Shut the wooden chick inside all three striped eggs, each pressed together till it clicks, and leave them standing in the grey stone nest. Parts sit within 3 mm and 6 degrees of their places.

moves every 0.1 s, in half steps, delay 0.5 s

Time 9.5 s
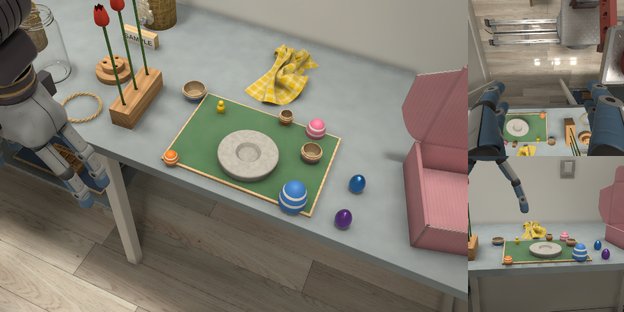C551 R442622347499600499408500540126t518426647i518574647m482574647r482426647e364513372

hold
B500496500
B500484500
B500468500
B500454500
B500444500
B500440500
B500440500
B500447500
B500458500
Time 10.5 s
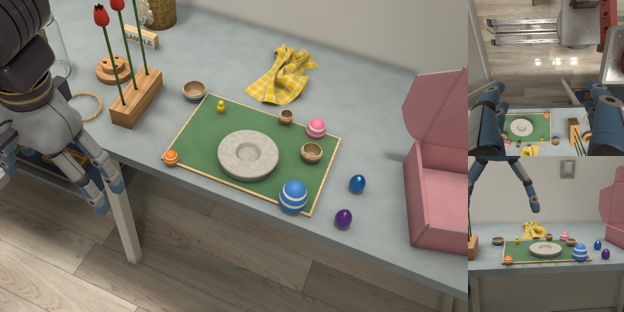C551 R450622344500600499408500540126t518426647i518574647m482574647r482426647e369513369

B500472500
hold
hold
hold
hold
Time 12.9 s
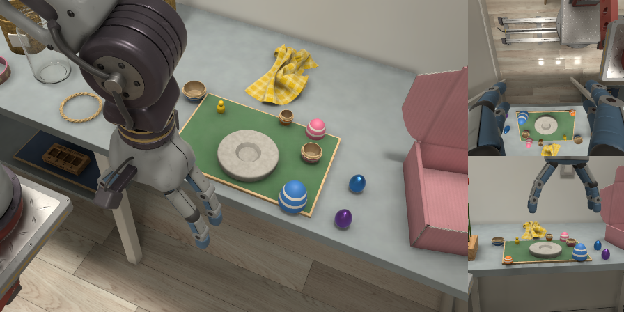C551 R482624336499600499408500540124t518430647i518570647m482570647r482430647e403513355

R522524609t500505500i500489500m500489500r500511500
R522526609t500507500i500489496m500489496r500511496
R520526609t500508499i500489491m500489491r500511491
R522526609t500509499i500489487m500489487r500511487
R522526609t500509495i500490487m500490487r500510487
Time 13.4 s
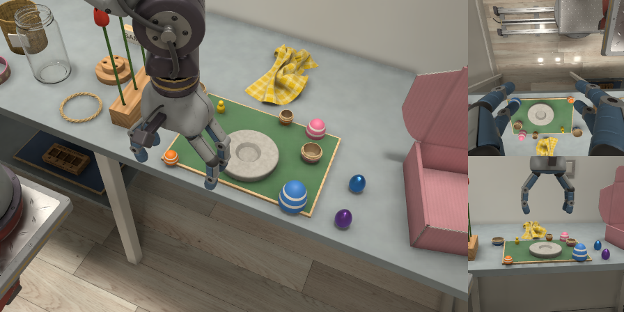C551 R487630362499600498408500540094t518444647i518554647m482554647r482446647e409513358

R522524607t500509492i500491492m500491492r500509492
R520524607504500498500t500509489i500490496m500490496r500510496
R520526607t500509488i500491499m500491499r500509499
R520526607t500509492i500495500m500495500r500505500
R522526609t500508496i500497500m500497500r500503500
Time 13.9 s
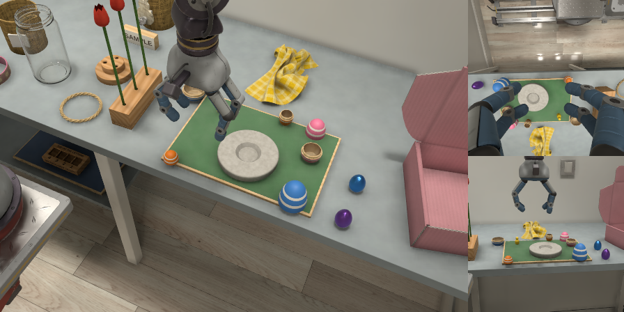C551 R492636390499600498408500540064t518455646i518535636m482535636r482465636e421516365

R520526607t500507499
R520532605t500506500
R518544595t500504500
R515560581
R510574556
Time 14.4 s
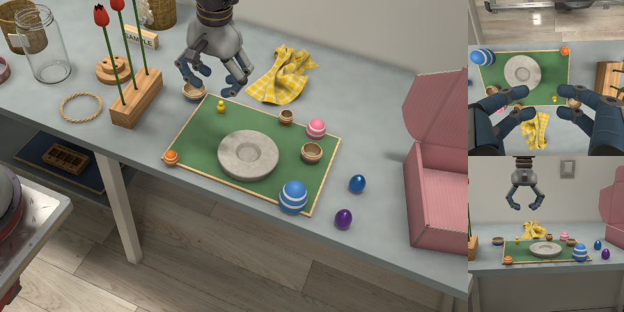C551 R498643418500600499408500540037t518470631i518523631m482523631r482477631e433521379

R507578534
R503566516
R502546506
R500522500
hold
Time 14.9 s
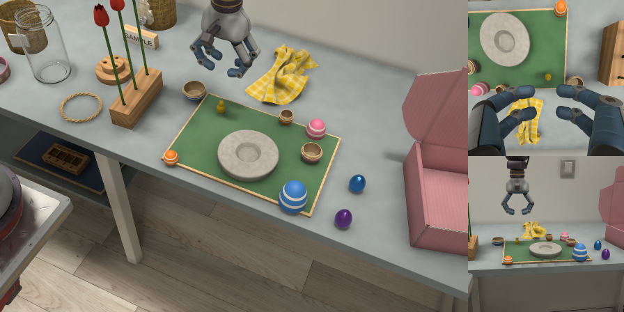C551 R502654442500600499408500540029t518478631i518522631m482522631r482478631e443532395

hold
R500500500
R500502500
R500518500
R498534500
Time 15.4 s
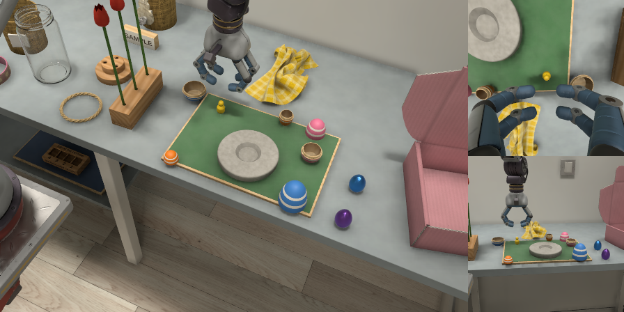C551 R503667445500600500408500540029t518478631i518522631m482522631r482478631e450539403

R498550500
R498556500
R498550500500500502500
R498534500
R500516500
R500506500
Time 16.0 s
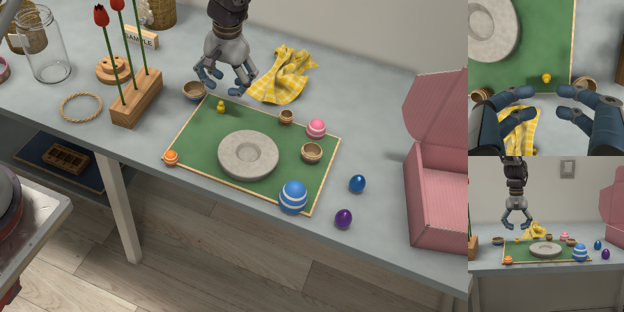C551 R503672445500600500408500540029t518478631i518522631m482522631r482478631e451541404

hold
hold
Rt500503500i500496500m500496500r500504500
Rt500504500i500495500m500495500r500505500
Rt500504500i500495500m500495500r500505500
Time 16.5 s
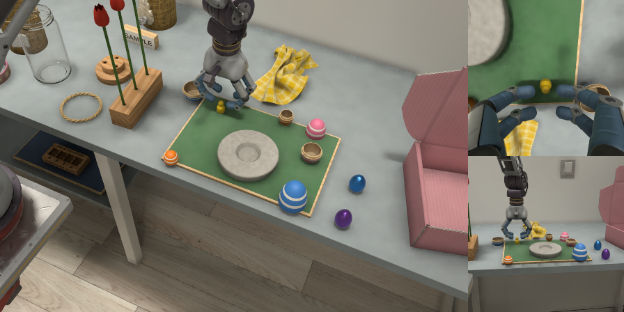C551 R503681446499600500408499540029t518478631i518522631m482522631r482478631e455546407

Rt500503500i500495500m500495500r500505500
Rt500503500i500495500m500495500r500505500
Rt500503500i500495500m500495500r500505500
Rt500503500i500495500m500495500r500505500
Rt500504500i500495500m500495500r500505500
Rt500504500i500495500m500495500r500505500
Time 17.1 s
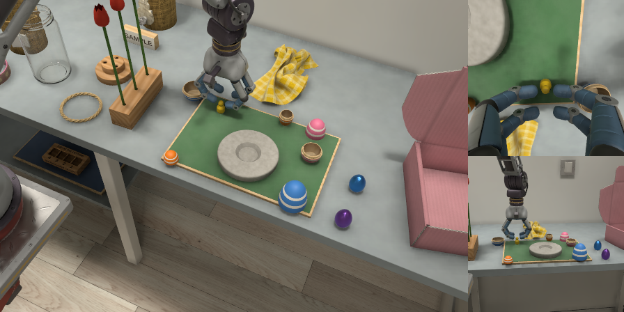C551 R503681446499600500408499540020t518482631i518518631m482518631r482482631e455546407

Rt500504500i500495500m500495500r500505500
Rt500499500i500500499m500495500r500505500
Rt500501499i500497498m500498499r500502499
Rt500503497i500494496m500496497r500504497
hold
